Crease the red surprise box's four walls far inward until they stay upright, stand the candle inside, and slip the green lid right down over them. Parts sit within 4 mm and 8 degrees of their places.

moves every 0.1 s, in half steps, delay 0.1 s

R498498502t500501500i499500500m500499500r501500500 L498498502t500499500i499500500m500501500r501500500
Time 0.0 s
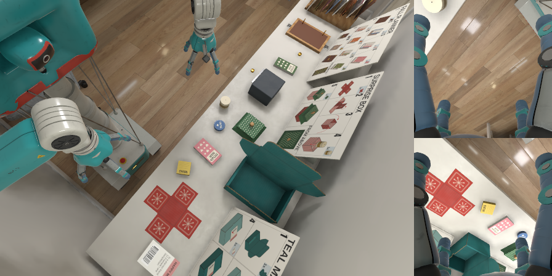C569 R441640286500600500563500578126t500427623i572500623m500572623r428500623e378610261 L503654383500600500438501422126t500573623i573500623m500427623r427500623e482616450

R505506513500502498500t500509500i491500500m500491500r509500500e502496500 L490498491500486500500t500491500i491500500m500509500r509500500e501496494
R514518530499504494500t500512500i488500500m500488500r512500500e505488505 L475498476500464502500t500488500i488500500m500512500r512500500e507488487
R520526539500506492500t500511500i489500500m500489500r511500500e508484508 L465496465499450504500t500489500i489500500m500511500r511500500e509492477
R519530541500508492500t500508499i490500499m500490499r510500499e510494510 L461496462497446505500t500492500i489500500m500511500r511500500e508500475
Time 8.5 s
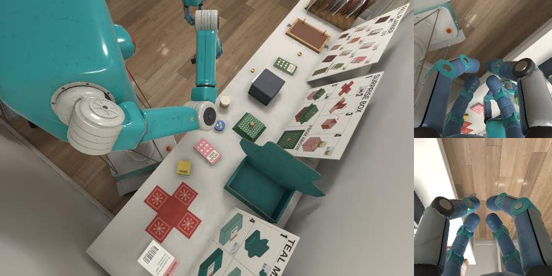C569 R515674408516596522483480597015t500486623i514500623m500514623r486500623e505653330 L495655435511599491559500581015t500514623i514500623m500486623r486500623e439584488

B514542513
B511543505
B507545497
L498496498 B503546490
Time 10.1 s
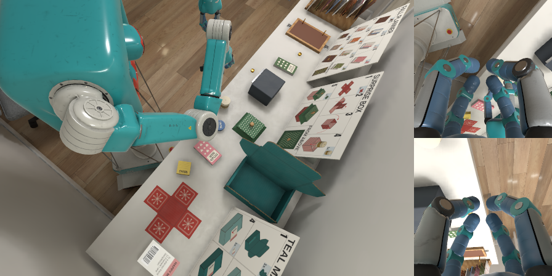C569 R526674391520596519502480598015t500486623i514500623m500514623r486500623e502653319 L511655422509599490574500568015t500514623i514500623m500486623r486500623e465584485

B497530443
B497528436
B497526434
R498496500 B498523433
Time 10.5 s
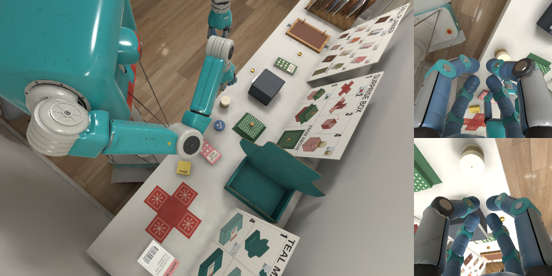C569 R527674371524596514522480596015t500486623i514500623m500514623r486500623e490653306 L519655404507599488586500551015t500514623i514500623m500486623r486500623e486584476

L500498500 B498520430
L500498498 B499518423
B500515421
B500513419
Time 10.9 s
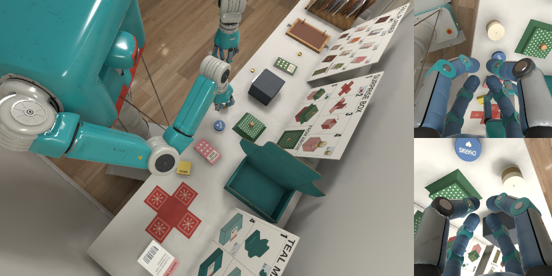C569 R524674349526596509543480588015t500486623i514500623m500514623r486500623e473653293 L524655382505599487595500531015t500514623i514500623m500486623r486500623e507584460

B500510416
R498498498 B501507418
L498498500 B502504418
B503502416
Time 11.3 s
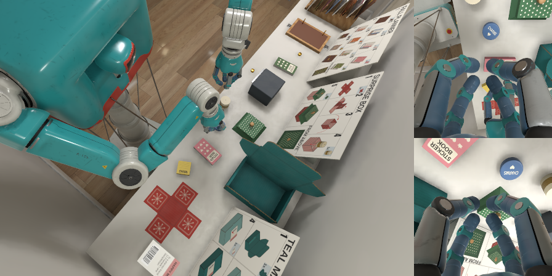C569 R516674325528596502563480575015t500486623i514500623m500514623r486500623e453653284 L524655358501599486600500507015t500514623i514500623m500486623r486500623e526584438

B503500416
B502497419
B502494423
B502491428
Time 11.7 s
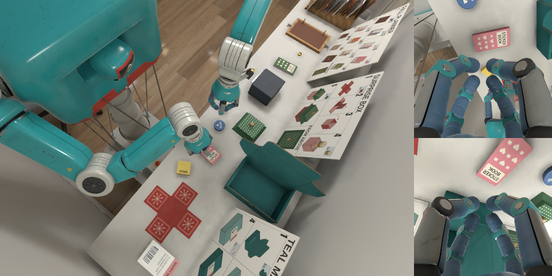C569 R504674303527596495579480558015t500486623i514500623m500514623r486500623e432654279 L519655333498599486598500483015t500514623i514500623m500486623r486500623e541584410

B501489432
B500487437
B500484442
B501482446
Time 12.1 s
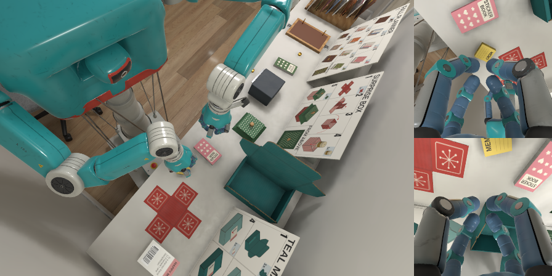C569 R490674288526596490589480540015t500486623i514500623m500514623r486500623e415654278 L512655314495599487593500463015t500514623i514500623m500486623r486500623e548584384

B501480449
B501478454
B502476456
B503475463
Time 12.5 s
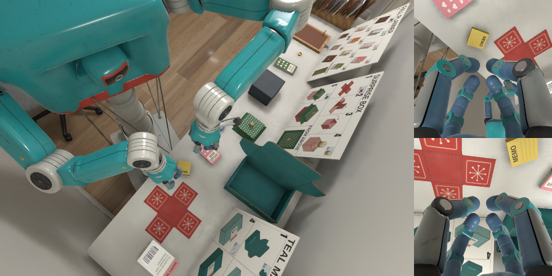C569 R478674279524596486594480527015t500486623i514500623m500514623r486500623e402654281 L503655302493599488586500450015t500514623i514500623m500486623r486500623e550584365

B504473472
B504472479
B503471491
R501496504 L501496504 B503470495
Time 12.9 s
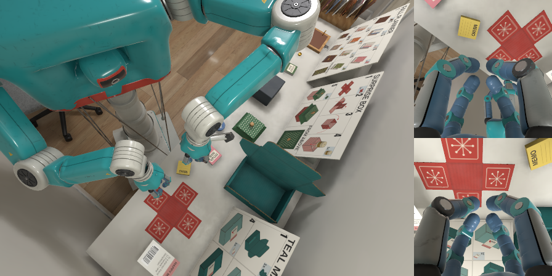C569 R471675273523596484596480519015t500486623i514500623m500514623r486500623e394654283 L498655294492599489582500442015t500514623i514500623m500486623r486500623e550584351

hold
hold
R500498502
hold
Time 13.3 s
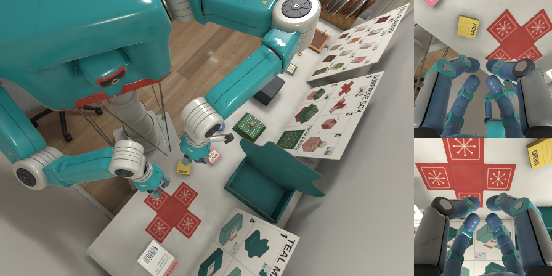C569 R471674273522596484596480518015t500486623i514500623m500514623r486500623e393653283 L498655294492599489581500442015t500514623i514500623m500486623r486500623e550584350

hold
R498502500 L498502500 B500500500
R493530494497500495500 L497528493498500502500
R484562488492502490500 L492556488
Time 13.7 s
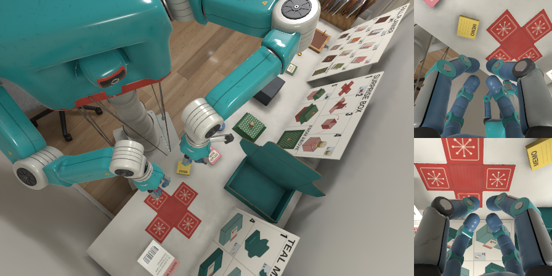C569 R470676273523596483596480517015t500486623i514500623m500514623r486500623e393654284 L497656293492599488581500441015t500514623i514500623m500486623r486500623e550584350

R481584483491502488500 L495580478495500503500
R480594479491500486500 L496592472495500505500
R482590481491500486500 L493596476495500505500
R481578485491500488500 L491594477493500503500
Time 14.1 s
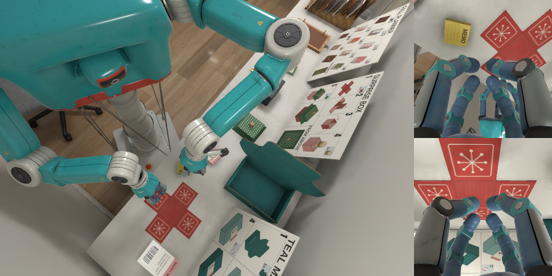C569 R467695269532592477594472519015t500486623i514500623m500514623r486500623e382663286 L497675288489598486581501442015t500514623i514500623m500486623r486500623e549594345

R486566491492502490500 L492592473493502503500e481560475
R493558496494502492500 L491590469493502505500e479558477
R498546500 L494582474493500505500
R500532502 L495572485495500503500
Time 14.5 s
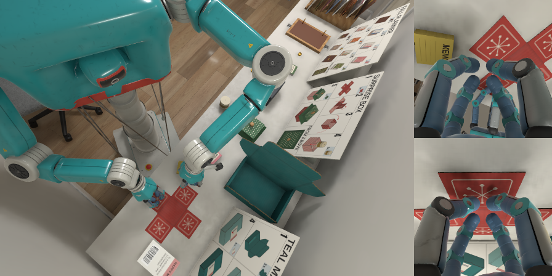C569 R465710266537588472592467519015t500486623i514500623m500514623r486500623e374669291 L495696281486597481581500441015t500514623i514500623m500486623r486500623e545608339

R500518502 L496560491
Rt500496502 L499552496498500502500
Rt500494503i504500502 L501540496
Rt500493504i505500503 L500530498
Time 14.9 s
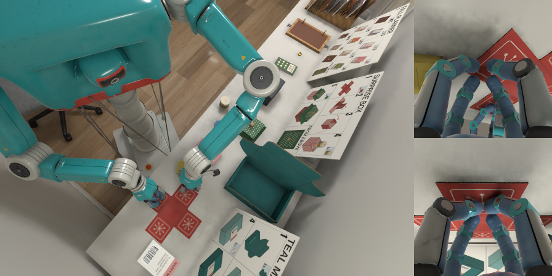C569 R465711266538588471592466520010t500490621i511500621m500514623r486500623e374670292 L494709280485597480581500441015t500514623i514500623m500486623r486500623e542619338

R498512502t500492504i506500503 L500514500
Rt500491505
Rt500490505i507500504 L502504500i502500501
Rt500489505i508500504
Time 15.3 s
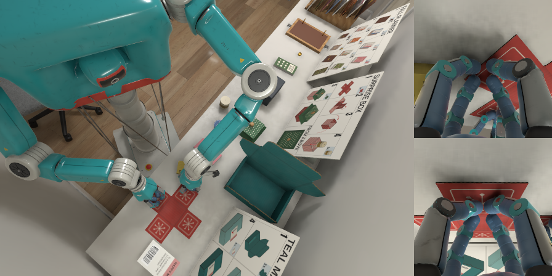C569 R465711267538588471592466520010t500490621i511500621m500514623r486500623e373670292 L494711279485597479581500441014t500514623i513500622m500486623r486500623e541621338

Rt500488505i509500504
Rt500487505 L500502498500500500500t500500501i503500502
Rt500486506i510500505 L499500494m500499501
Ri511500505 L495498487i504500502
